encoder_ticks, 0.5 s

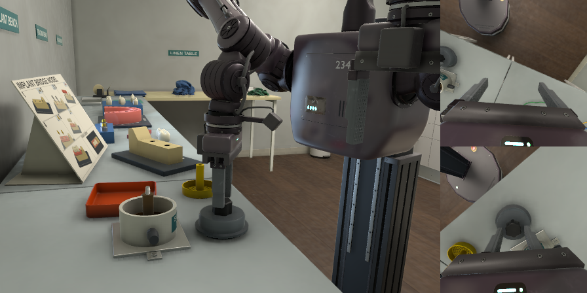R joints 127 3 -121 97 -56 33 -126, 447 28 68, 0 0 -100, 76 65 0, 46. L joints -14 142 22 100 -78 49 123, 450 352 230, 0 0 -100, 0 100 0, 110. Torso joints 626. Base. Camera 829 548 310, -57 -79 -23, -81 58 2
3499,2078,668,3154,1409,2429,609,46,1884,3664,2296,3183,1165,2601,3444,110,626,0,0,2048

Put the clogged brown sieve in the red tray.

3544,2063,608,3010,1381,2552,472,46,1882,3665,2296,3181,1165,2601,3443,110,626,0,0,2048
